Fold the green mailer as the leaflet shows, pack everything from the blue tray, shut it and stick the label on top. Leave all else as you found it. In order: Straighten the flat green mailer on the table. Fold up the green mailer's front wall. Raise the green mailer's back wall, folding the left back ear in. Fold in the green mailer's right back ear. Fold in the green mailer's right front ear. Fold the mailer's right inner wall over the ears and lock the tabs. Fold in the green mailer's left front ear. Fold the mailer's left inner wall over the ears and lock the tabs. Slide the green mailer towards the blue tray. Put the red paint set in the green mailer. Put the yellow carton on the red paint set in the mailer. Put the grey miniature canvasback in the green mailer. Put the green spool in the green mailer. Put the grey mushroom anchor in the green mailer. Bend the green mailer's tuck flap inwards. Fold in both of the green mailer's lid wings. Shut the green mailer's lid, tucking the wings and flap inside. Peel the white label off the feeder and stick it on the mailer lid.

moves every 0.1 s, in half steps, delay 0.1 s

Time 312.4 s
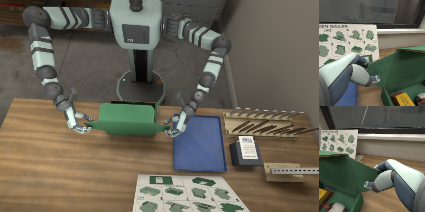C566 R438673301576564492489500401012t513525605i517549606m503550606r490551603e387620396 L520674299424564494492500600015t513476604i517450606m503447605r489447602e585640392

Rt500505500i500494499m500494499r500494500 L501500504500496500500t500496500i500507500m500505500r500505500
R501500504500504500500t500505500i500495499m500494500r500494500 L501500504500496500500t500496500i500506499m500505500r500505500
Rt500505500m500496500 L500498503500496500500t500496500m500505500r500505500
R501498504500504500500t500501500m501500500r500496499 L500498503500496500500t500496500m500505500r500505500
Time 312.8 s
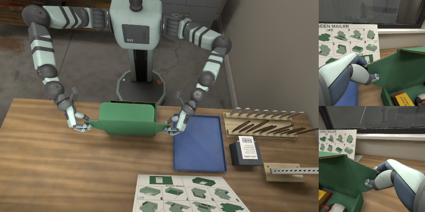C566 R438673301576564490487500401001t513529605i517543606m503544606r489544603e387619397 L520674300424564492489500599004t513471604i517457606m503453605r489453602e586640392

R501498504500504500500t500506498i500497499m500500499r500498499 L499498506500496500500t500499500m501500500r500505500
R502500509500510500500t501510496i500495498m500498498r500497499 L499498508500492500500t501495498i500503499m500500499
R502500513500516500500t501513495i500494497m500497498e497494510 L498498511500484500500t501491497i500506498m500501499r501502499
R503498520498526501500e496486515 L496498518500476500500t501489496i500506498m500502499r501503499
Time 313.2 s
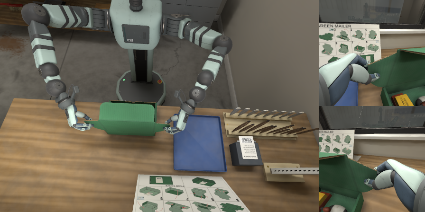C566 R438673302575564486481500402000t513530604i518542605m503543605r489544603e387618398 L520674300425564488484500599001t513470604i517458605m503455605r489456603e586640393

R505498524498536501500i499493498m500497499r501496498 L495498524498468501500
R507498527500540500500 L493498528498464501500t501489497i499506498m500502499
R511500529500540500500 L489500528500462500500r501505498e495496496
R516500528500540500500t502512496 L484500529500460500500t502490497e481488484
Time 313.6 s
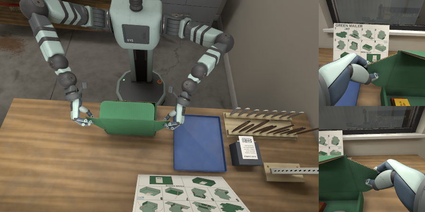C566 R439673306569564466456500410000t512531604i518541605m503543605r489544603e387613402 L520674304430564470461500592000t512469604i518459605m503456605r489455603e588638396

R521500529500540500500 L477502529500460500500
R527502530500540500500 L470504530500462500500
R531502529500536500500 L465502531500466500500
R523500518499522498500 L473502520500478500500i500508497r500503499
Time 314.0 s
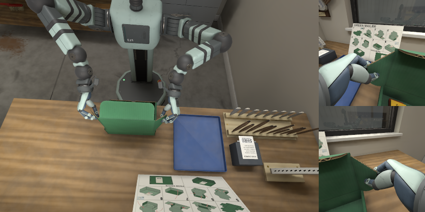C566 R442673312556564447432499427000t513532604i518543606m503543605r489542602e396606402 L517674310441564450436501577000t513469604i517458605m503457604r490458602e583634392

R512500506r501500500
R506500501500500500500 L491502502500500500500
hold
hold
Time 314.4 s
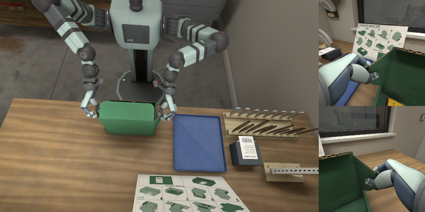C566 R444673313552564443427499432000t513532604i518544606m503542605r490541602e403603401 L515674311445564446431501572000t514469604i519458606m503457604r490460602e578631389

R508502507t500508497i499493497 L489500506t500493498i498506498
R511502512t500503499i500498499m500499500 L486500508t500498499i499502499
R512502513500500500500t500499500i500501500m500501500 L483500510t500501500i500499500m500499500
R513500511r500501500 L483502510500502500500r500499500
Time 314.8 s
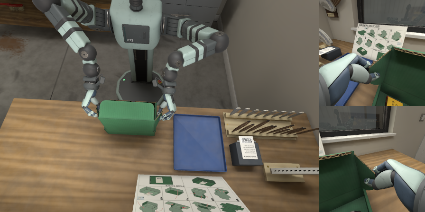C566 R445673314552564443427499432000t514531604i518545606m503543605r490541602e404603401 L514674312445564446431501572000t514470605i518457606m503458604r490460602e577631389

R517500513t500499500m500501500r500502500 L481500511m500498500r500498500
R519500513t500499500i500499500m500501500r500502500 L479500513t500500499i501498500m500498500r500497500
R521500512t500497500i500501499m500503500r500504500 L476500515t499502499i500496501m500496500r500496500
R523500511t499493500i500505499m500508500r500508500 L475500513t499505500i500492500m500493501r500492500
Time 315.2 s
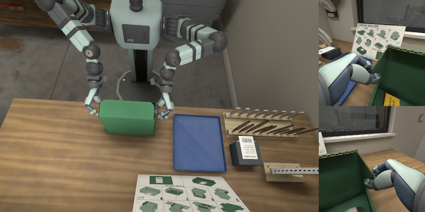C566 R447673316551564443427498432005t514529604i518550607m503544605r490543602e406602401 L511675314445564446431501572005t515473605i519455606m503456604r490458601e575630388

R524502509t499488500i499510497m500512500r500510500 L474500512t498509499i500486498m500490501r500491500
R524502509t499486499i499513496m500513500r500511500 L474502512t498513499i500482496m500488501r500488500
R524500509t499489500i499512495m500512500r499513501 L476502511500502500500t499511500i499480495m500488501r500486501
R522500509t500495500r499511501 L477500509t499505500i498484495
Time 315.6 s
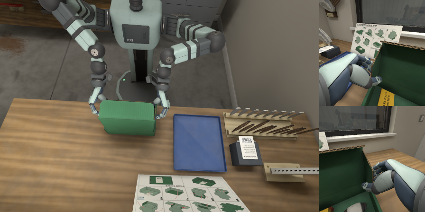C566 R452674318552564443427499432031t513517604i517564604m503557605r490554602e410601401 L506675316444564446431501573030t513484604i518438604m503444605r490446601e572628386

R516500505t500500501m501504500 Li498491497m500495500r500493500
Rt500502500i500499500m501502500r500503500 Lt500498500i500503502r500497500
Ri500497502m501500500 Lt500497500i501509504
Ri500495502 L497500502i501510504
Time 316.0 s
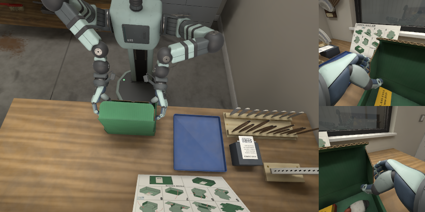C566 R454674319552564443427499432040t513514605i517569602m503564605r490563602e413600400 L504675317444564447431501573042t512486604i517427601m503436605r490438602e569627385

Rt500501500i500494502 Li500508502m501501500
Ri501493502m500499500 Li500508501
Ri501493501 Li500507500m500501500
R501500502t500498500i501496501m500502500r500503500 Lt500502500i500505500m500498500r500498500
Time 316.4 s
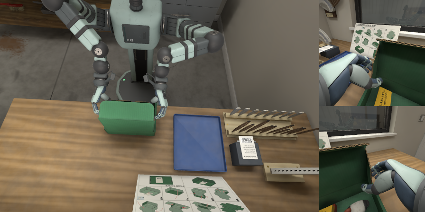C566 R454674319552564443427499432036t513516604i517566605m504563605r490563602e413600400 L504675317444563446431501573036t513484604i518434606m504437605r490437602e569627385

R477500492500496500500t500494500i501501501m500506500r500506500 L521500492500504500500t500506500i500500499m500495500r500494500
R443500483502492499500t500491500i500507500m500509500r500509500 L556500478500508500500t500509500i500495500m500491500r500491500e569536529
R425500493502486499500t500492500i500509500 L576502489502514499500t500508500i500492500m500492500r500492500
R425500516500478500500 L577502510502522499500i500492500
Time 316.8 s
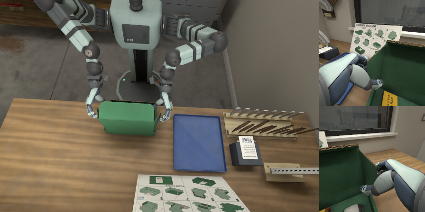C566 R446674316554564446430499429047t513510604i518568606m504570605r490570602e406602401 L512675314442564449434501575046t512490604i518433606m504431605r490430602e576630388

R433500530500470500500i500503500 L568498525500532500500
R443498527499460498500r500501500 L559498523500540500500
R451500514500452500500 L551500512500546500500
R453502500500448500500 L549502499499552498500
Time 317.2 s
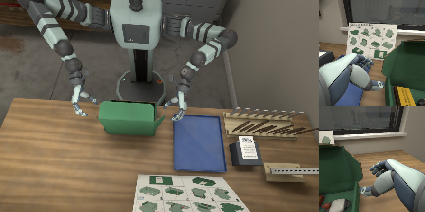C566 R433674322566564460449499414054t513506604i518573606m504572605r490573602e381610413 L526675319432564465455500589054t512493604i518427605m504427605r489427602e595640404

R455500493500446500500 L546500491499554498500
R458498491500446500500 L542498489500554500500
R472492469498448497500 L523492468500554503500i500501500
R495484436497450492500 L498484437498552507500
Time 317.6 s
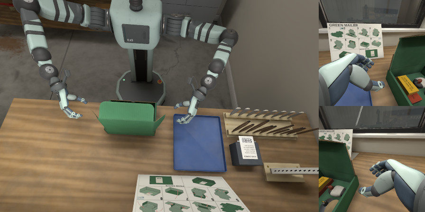C566 R424674320576564489486499401054t513506604i518573606m504572605r490573602e371620417 L535675317423564494493501600054t512493604i518427605m504427605r489427602e600644410

R509484424497454492500 L484484425496544508500
R512486429498462494500 L483486430498536507500
R512484442498468494500 L486484443498532507500
R529484459498474494500 L467482462496526505500e415498431
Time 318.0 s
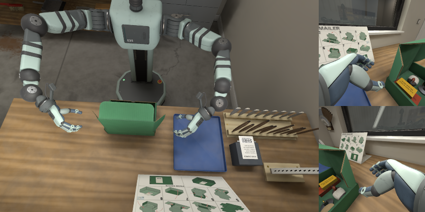C566 R425671305578561513519497402054t513506604i518573606m504572605r490573602e379629398 L532672302422560518525503597054t512494604i518428605m504427605r489427602e586642392

R550492473498484497500 L445488479500518503500
R546494488498492497500 L454492492
R523494498 L480498500
L498498504498500501500
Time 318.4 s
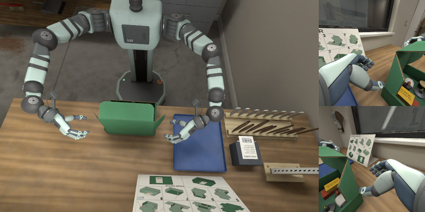C566 R433669300578559522530495405054t513506604i518573606m504572605r490573602e388638387 L524670297424559527536504593054t512494604i518428605m504427605r489427602e573641382

hold
hold
hold
hold
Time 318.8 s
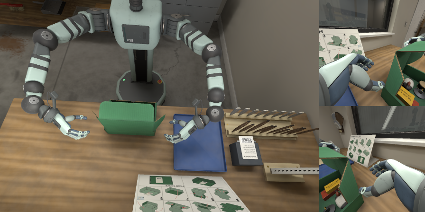C566 R434669300578559521530495405054t513506604i518573606m504572605r490573602e388638387 L523670297423559526536505593054t512494604i518428605m504427605r489427602e573642382

R501496504
L501496504
hold
hold
R520500507501500502500 L476500508502500499500
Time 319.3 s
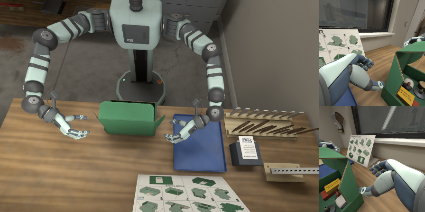C566 R434669300578559521529495405054t513506604i518573606m504572605r490573602e388638387 L524670297423559526536505593054t512494604i518428605m504427605r489427602e573642382

R543500511503500500500 L454498512
R552498516 L446496518
R548500522500502500500 L448498521501500502500
R546500526498502501500 L455500526500500500500
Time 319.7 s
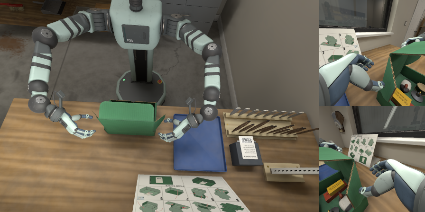C566 R441669301578558522530496405054t513506604i518573606m504572605r490573602e389635387 L516670299424559527536504593054t512494604i518428605m504427605r489427602e573640382

R543500528e496486508 L458500531497500500500
R533500525497500500500e496492505 L467500527t501500501
R523500521496500501500e498494504 L480500520496500501500t502500501
R513502525490500500500 L491504524490500500500t503500501
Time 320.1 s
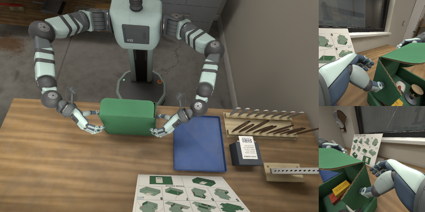C566 R449670306578559521529495404054t511506604i518573606m504572605r490573602e388630390 L507670304424559526536505593054t510494604i518428605m504427605r489427602e576640384

R507506532481500501500t503500500 L497508532483500500500
R502512543473500500500 L500514544474500502500t504499500
R504518549466500501500 L500518550467500502500
R503522548464500502500t503499501 L500524547464500502500
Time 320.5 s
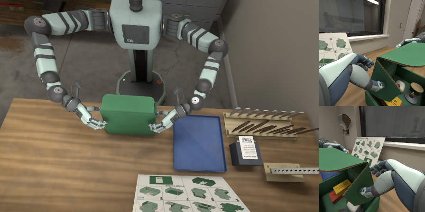C566 R451671312578561513529483406054t512506604i518573606m504572605r490573602e383628395 L506672310423561519536517592054t512494605i518428605m504427605r489427602e583641389

R502526543464500502500i500499500 L500526540464500502500
R502530536464500502500 L502530536464500502500
R501536532464500502500t501501500i500499500r500499500 L501534532462500503500
R500540527466500501500t500511499i500494500m500497500r500496500 L503538525462500503500
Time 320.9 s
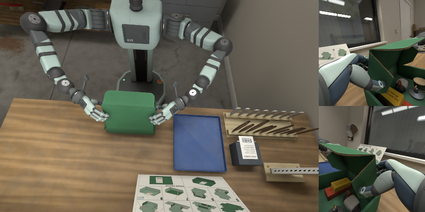C566 R451677320577564495529458414056t514505605i518574605m504572605r490573602e377630400 L506678318423563502536541584054t514494605i518427605m504427605r489427602e591647397

R497542522466500501500t500523497i499487500m500493499r500495500 L504542519464500502500
R493544510467500502500t501532493i499481498m500490498 L508542511468500501500t499499500
R490542503471500501500t501519497i499487499m500493499 L510536503473500500500
R493528500t501509498i500488498m500491499r500497500 L504520499483500500500
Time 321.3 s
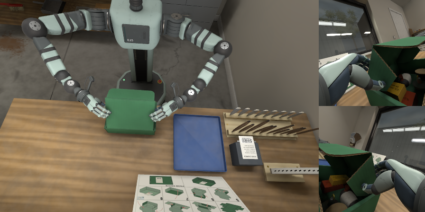C566 R451684324576561478530437428034t513522603i518569606m504568605r490569602e374638400 L508686322422561485535562570055t514495605i518427605m504427605r489427602e594654400

R496514501496500501500t500497501i500492499m500494500r500494500 L500508500t499499500
Rt500495502i500495500r500491500
Rt500494501i499497500m500497500
Rt500494501i499499500 Lt498501500
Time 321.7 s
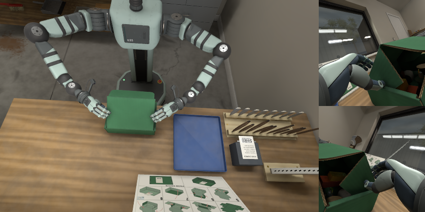C566 R450688324576559474530432433025t513526603i518563605m504563605r490563602e373641399 L508689322422559481535567565053t514493605i518428605m504427605r489427602e594656399

Rt500494501 Lt498502500
Rt501495501i500499500m499499500
Rt501496501i501500500
Lt497502500
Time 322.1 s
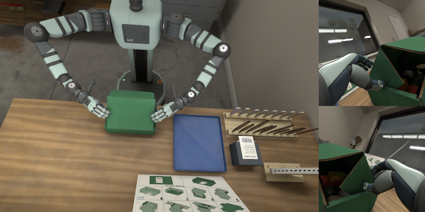C566 R450688324576559474530432433031t512520604i517564605m504563605r490560603e373641399 L508689322422560481535567565053t514493605i518428605m504427605r489427602e594656399

Rm500499500
Rt501498500i499500500
R501504502 L504496502t497504500i500498500m500498500r500498500
R501508502 L527474500t497509499i500495500m500495500r500494500
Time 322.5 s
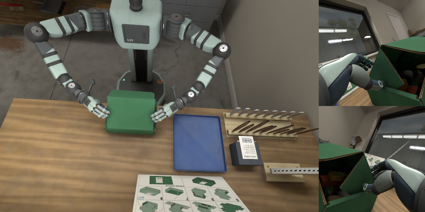C566 R450688324576559474530432433034t512518604i518564605m503563605r490560603e373641399 L508689322422560481535567565053t513493605i518428605m504427605r489427602e594656399

R501510502 L548452502499498498500t497514499i500491500m500492500r500491500
L529444519505488486500t500512499i500489500m500490500r500490500
R501506502 L488448538510476473500t502507500m500492500r500492500
R501506502 L461452548513468463500t502502500m500495500
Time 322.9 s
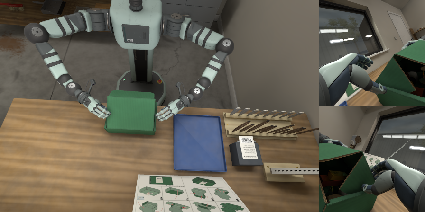C566 R450688324576559474530432433036t512516604i517565605m503564605r490560603e373642399 L515681322425563479535565568074t510506604i518418606m503420605r489419602e598651405

L454456552515466459500i500499500
L452456553516466458500t501499500
L454458552515464457500e435386463
L454458552514464458500
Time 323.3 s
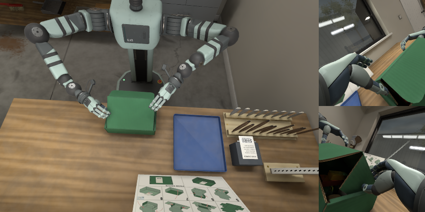C566 R450688324576559473530432433036t512516604i517565605m503564605r490560603e374642398 L506672333452583472533547582080t512507604i518414605m503415605r489414602e596636407

L453458547515464459500
L448466538514468462500
L441480528515472469500
L430506509516484481500
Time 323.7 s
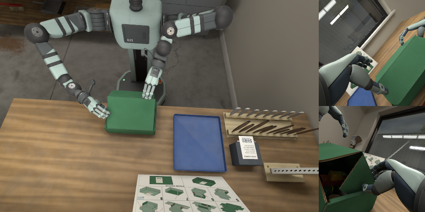C566 R450688324576559474530432433036t512516604i517565605m503564605r490561603e374642398 L497664343486595473522530593080t513507604i518414605m503415605r489414602e570607401

L420526492514494492500
L418536483515500497500
L417536482515500497500
L418534483513500498500e414526464
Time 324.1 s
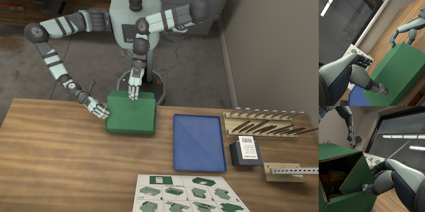C566 R450689324576559474530432433036t512516604i517565605m503564605r490561603e374642398 L481668342497598483518517597080t513507604i518414605m503415605r489414602e545601395

L424530484512502499500
L454520492
L486506498
L504498502500500500500
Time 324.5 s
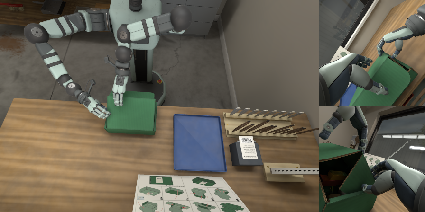C566 R450689323576559474530432433036t512516604i517565605m503564605r490561603e374642398 L465675339499600491518509598080t513507604i518414605m503415605r489414602e529606390

hold
hold
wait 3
L504498502
hold
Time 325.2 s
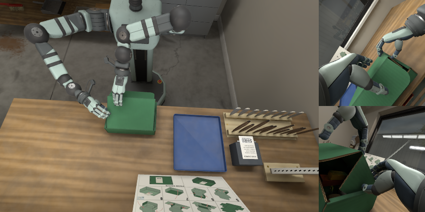C566 R450689323576559474530432433036t512516604i517565605m503564605r490561603e374642398 L465675339499600491518509598080t513507604i518414605m503415605r489414602e529606390

hold
hold
Rt501498501i500502501m500501501r500501500 L501518494
R503504500503498500500t501490502i500509501m500509501r500510501 L499534486
R502504493513498501500t501481501i500515501m500517501r500518500 L498534484
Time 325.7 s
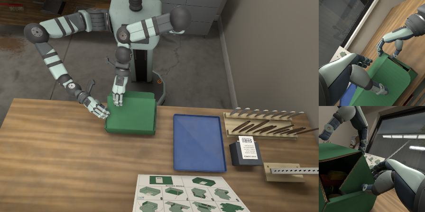C566 R450689324576559474530432433037t512516604i517565605m503564605r490561603e374642398 L465676338499600491518509598080t513507604i518414605m503415605r489414602e529606389

R504502485523498501500t501479500i500516500m500517500r500519500 L501522487
R505502476538496502500t500477498i500512499m500514499r500517498 L501506492
R505506466553496501500t499477495m500507499 L501496494
R504508462558496502500t498479494r500505499 L502494496
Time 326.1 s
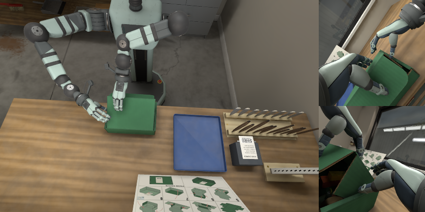C566 R450688321577562485531443424066t515505607i517583606m503582606r489581603e376639397 L465681335499600492518508598081t513508604i518414605m503415605r489414602e528609387

R503510460558496502500t497483494 L502494496t500498501
R503512463560496500500t497494498 L502496496501500502500t500497501
R503516468559496499500t499504502 L502500496
R504520472556496498500t500508503 L502504496503500500500t499495501
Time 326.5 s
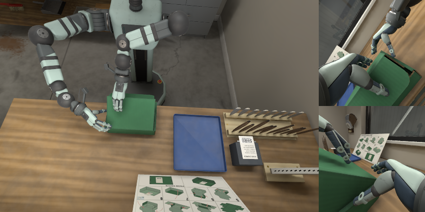C566 R450690313577562516534481408081t513484601i517585606m503585605r489586602e384638390 L465680334499600492518508598081t513510604i518414605m503415605r489414602e528609387

R505522479549496499500 L502506496
R504520495534498499500 L501506494502500499500
R502518509520500500500t500502501 L502506493502500499500t499496501
R502512513510500500500 L501506492503500500500
